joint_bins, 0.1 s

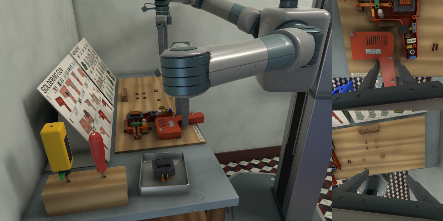R joints 113 42 -96 108 -71 93 -114, 556 -206 220, 0 0 -100, 0 -100 0, 128. L joints 91 45 -96 134 -93 85 -66, 434 183 32, -1 0 -100, 41 -91 0, 58. Torso joints 624. Base. Camera 367 1041 475, 13 -89 -43, -99 -13 -3

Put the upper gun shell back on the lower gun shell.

128 128 128 128 128 128 128 255 128 128 128 128 128 128 128 64 128 128 128 128
